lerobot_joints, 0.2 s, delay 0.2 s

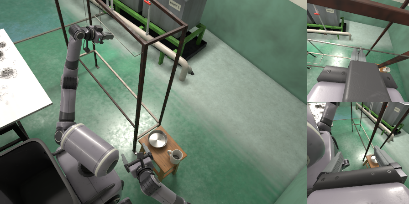R joints 98 37 -20 125 -67 89 19, 245 -94 1071, 28 83 -48, 96 -19 22, 94. L joints 131 46 -52 51 64 -97 -2, 497 483 1220, 89 0 -46, 0 -100 0, 4. Torso joints 118. Camera -24 -394 2037, 43 39 -81, 77 -62 11
{"right_j1.pos": 98.0, "right_j2.pos": 37.0, "right_j3.pos": -20.2, "right_j4.pos": 124.9, "right_j5.pos": -66.6, "right_j6.pos": 88.7, "right_j7.pos": 19.0, "right_grip.pos": 100, "left_j1.pos": 131.1, "left_j2.pos": 46.3, "left_j3.pos": -52.0, "left_j4.pos": 50.9, "left_j5.pos": 64.5, "left_j6.pos": -97.3, "left_j7.pos": -1.9, "left_grip.pos": 4, "t1.pos": 118.0}

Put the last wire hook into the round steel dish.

{"right_j1.pos": 98.0, "right_j2.pos": 37.0, "right_j3.pos": -20.2, "right_j4.pos": 124.9, "right_j5.pos": -66.6, "right_j6.pos": 88.7, "right_j7.pos": 19.0, "right_grip.pos": 100, "left_j1.pos": 133.4, "left_j2.pos": 44.1, "left_j3.pos": -52.4, "left_j4.pos": 46.7, "left_j5.pos": 63.4, "left_j6.pos": -97.4, "left_j7.pos": -3.7, "left_grip.pos": 0, "t1.pos": 118.0}
